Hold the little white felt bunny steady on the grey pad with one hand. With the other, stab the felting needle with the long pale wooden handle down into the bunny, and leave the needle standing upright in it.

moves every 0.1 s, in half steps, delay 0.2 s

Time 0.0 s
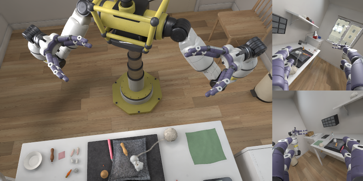C559 R407709429582507444445533423202t529383735i529616735m471616735r471384735e322813515 L574706400409507458459462583202t529617735i529383734m471383734r471617734e648815458

hold
Rt500512505i500494503m500494503r500506503
Rt500558516i500470511m500470511r500530511
Rt500608510i500436516m500436516r500564516
Rt500638482i500419511m500419511r500581511
Rt500614462i500431503m500431503r500569503
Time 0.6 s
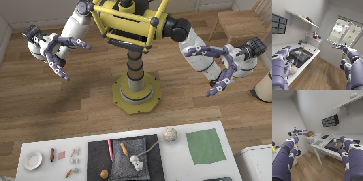C559 R407709429582507444445533424113t529447751i529586746m471586746r471414746e322813515 L574706400409507458459462583202t529617735i529383734m471383734r471617734e648815458

Rt500561469i500462498m500462498r500538498
Rt500530480i500488500m500488499r500512499
Rt498527480i500480498m500497498r500503498
Rt492509492i500455482m500490487r500510487
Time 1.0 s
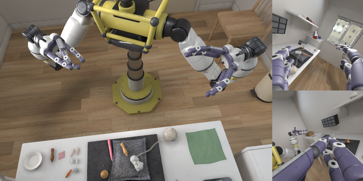C559 R407709429582507444445533424000t529533732i529550752m471521750r471479750e322813515 L574706400409507458459462583202t529617735i529383734m471383734r471617734e648815458

Rt482484501i500460457m500490458r500510458
Rt475465504i500467432m500498436r500502436
Rt479465505i500476437m500505445r500495445
Rt492484500i500495459m500507466r500493466
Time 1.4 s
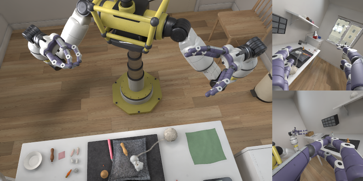C559 R407709429582507444445533423000t510516733i529524717m471510708r471490708e322813515 L574706400409507458459462583202t529617735i529383734m471383734r471617734e648815458

Rt496495498i500505487m500503491r500497491
Rt498499499i500502494m500503495r500497495
Rr500498497
Rt500501501 Le492502490
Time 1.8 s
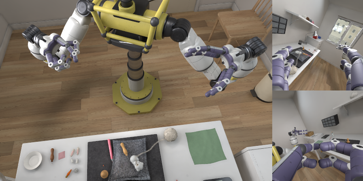C559 R407709429582507444445533423000t500498733i529519676m471516676r471484676e322813515 L574706400409507458459462583202t529617735i529383734m471383734r471617734e648815458

Ri500499499m500501499 Le481504475
Le473506465
Rt500501500 Le470504462
Le470502460
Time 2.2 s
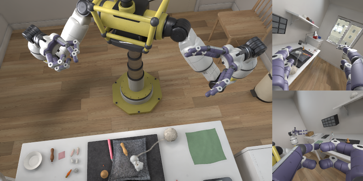C559 R407709429582507444445533423000t500499734i529519674m471518673r471482673e322813515 L574705400409507458459462583202t529617735i529383734m471383734r471617734e645816454

Ri500499499 Le470500460
Le473498462
Rt500500501 Le471496461
Le471496461
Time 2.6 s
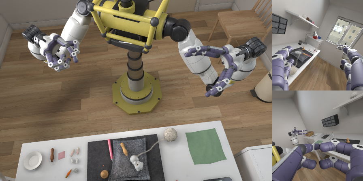C559 R407709429582507444445533423000t500500734i529518673m471518673r471482673e322813515 L574705400409506458459462583202t529617735i529383734m471383734r471617734e638817445

L498500499t500492500i500509500m500509500r500491500e476496469
L495502497t500488500i500512500m500512500r500488500e493500493
L488506492t500489500i500511500m500511500r500489500e508504513
L482510488t500492500i500511500m500511500r500489500
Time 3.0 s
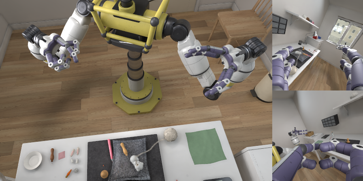C559 R406709429582507444445533423000t500500735i529518673m471518673r471482673e322813515 L574706399409507458459462583191t529609735i529392735m471392735r471608735e633817440

L472514481503500499500t500494500i500511500m500511500r500489500
L462518474507500497500t500495500i500511500m500511500r500489500
L455524467512498494500t500494500i500511500m500511500r500489500
L445528460518496491500t500493500i500511500m500511500r500489500
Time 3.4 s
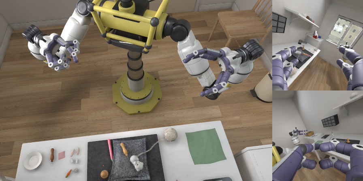C559 R407709429582507444445533423000t500500735i529518673m471518673r471482673e322813515 L568709395409509459459460582167t529599735i529406735m471406735r471594735e633818441

L436532456524496487500t500492500i500511500m500511500r500489500
L428534450529494483500t500491500i500511500m500511500r500489500
L424538445533492484500t500491500i500511500m500511500r500489500
L424538445531490483500t500491500i500512500m500512500r500488500
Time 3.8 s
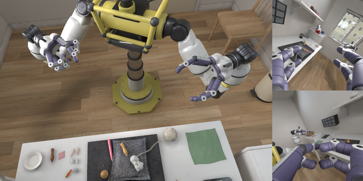C559 R407709429582507444445533423000t500500735i529518673m471518673r471482673e322813515 L554716385412525460453450573143t529588735i529420735m471420735r471580735e641810441

L424538445531490483500t500491500i500512500m500512500r500488500
L421540446530488482500t500490500i500512500m500512500r500488500
L426538449527488485500t500490500i500512500m500512500r500488500e538400466
L441530459520488489500t500490500i500512500m500512500r500488500e522418469
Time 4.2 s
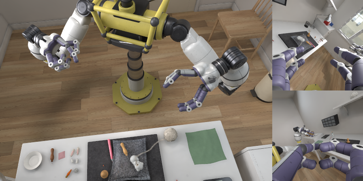C559 R407709429582507444445533424000t500500735i529518673m471518673r471482673e322813515 L537726373420548465441442556115t529576735i529435735m471435735r471565735e655788435

L453526465516490491500t500489500i500512500m500512500r500488500e509436472
L458522469513490492500t500489500i500512500m500512500r500488500
L459520472512492494500t500488500i500512500m500512500r500488500e496448471
L460520473512492494500t500488500i500513500m500513500r500488500e493452468
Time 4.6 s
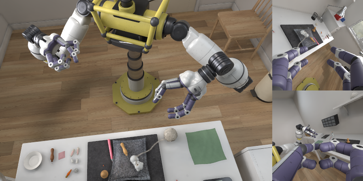C559 R407709429582507444445533423000t500500735i529518673m471518673r471482673e322813515 L526733365428561467431441542086t529561735i529450735m471450735r471550735e659769427

L462520474512492494500t500488500i500511500m500511500r500489500e476472461
L462520474512492494500t500487500i500506500m500506500r500494500
L458522469513490492500t500487500i500504500m500504500r500496500
L451530466515488489500t500498499i500504499m500504499r500496499
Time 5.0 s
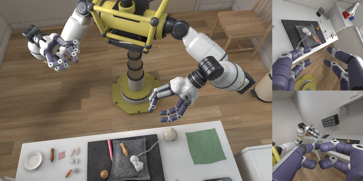C559 R407709429582507444445533423000t500500735i529518673m471518673r471482673e322813516 L518738359434569470425442532056t529545735i529463735m471463735r471537735e653762418

L441534459517486485500t500494497i500513496m500513496r500487496
L432538453521484483500t500495499i500505499m500505499r500495499
L426544449524482480500t500488498i500511497m500511497r500489497
L421550446523480477500t500485496i500517494m500517494r500483494
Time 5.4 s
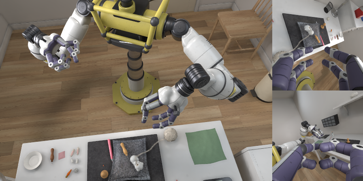C559 R407709429582507444445533423000t500500735i529518673m471518673r471482673e322813516 L506746351444579475417446516038t529536733i529473732m471473732r471528732e634760402

L418550446519478476500t500502502i500492502m500492502r500508502
L421548448517478475500e401448446
L425548451517476475500e420418454
L435544453516476477500e430412464
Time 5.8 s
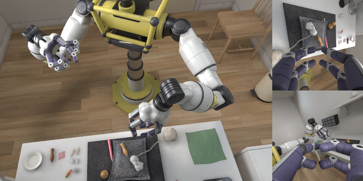C559 R407709429582507444445533423000t500500735i529518673m471518673r471482673e322813515 L490758340462591485408461494036t529532734i529471733m471471733r471529733e608754387

L444540459513476477500e432418472
L450536463513474477500e428416477
L457530470511476476500e426420483
Re502502501 L464524475509478480500e427428489
